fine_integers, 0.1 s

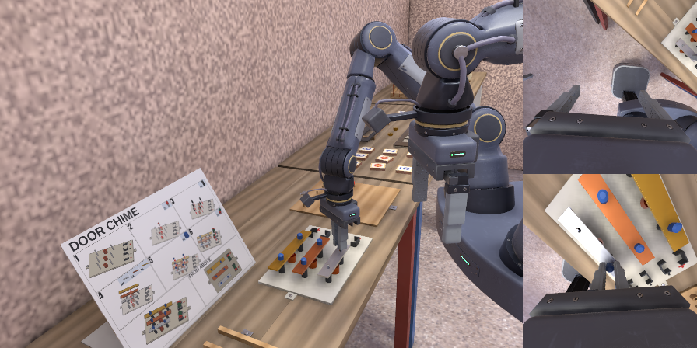R 423 -100 63, 0 0 -100, 43 -90 0, 14. L 350 303 359, 0 0 -100, 0 -100 0, 110. Base. Camera 561 829 651, 5 -92 -38, -100 -1 -9
42252,-10036,6322,-30647,-6855,27,1406,34963,30332,35871,31412,2,-26,11000,0,0,0

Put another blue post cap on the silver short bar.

42259,-10043,5636,-30636,-6839,-3,0,34948,30329,35870,31421,2,-35,11000,16,-10,0
